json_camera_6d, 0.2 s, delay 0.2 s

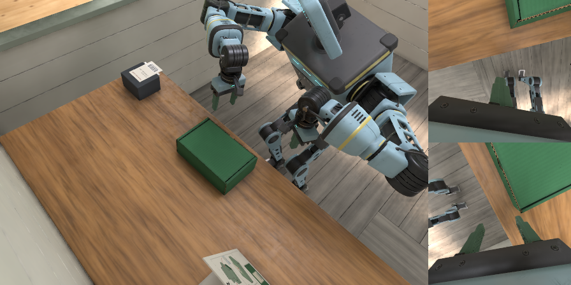R 35 -142 1119, -14 62 77, -85 33 -42, 67. L 268 7 1029, -7 59 81, -28 -79 55, 0. Base. Camera 939, 7 -59 -81
{"right": {"position": [0.035, -0.142, 1.119], "rotation": [0.513, 0.712, -0.480, -0.847, 0.329, -0.417], "gripper": 0.067}, "left": {"position": [0.268, 0.007, 1.029], "rotation": [-0.959, 0.186, -0.215, -0.276, -0.788, 0.551], "gripper": 0.000}, "base": [0.000, 0.000, 0.000]}

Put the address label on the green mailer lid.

{"right": {"position": [-0.043, -0.213, 1.171], "rotation": [0.568, 0.669, -0.480, -0.719, 0.120, -0.684], "gripper": 0.060}, "left": {"position": [0.268, 0.005, 1.030], "rotation": [-0.959, 0.186, -0.215, -0.276, -0.786, 0.553], "gripper": 0.000}, "base": [0.000, 0.000, 0.000]}
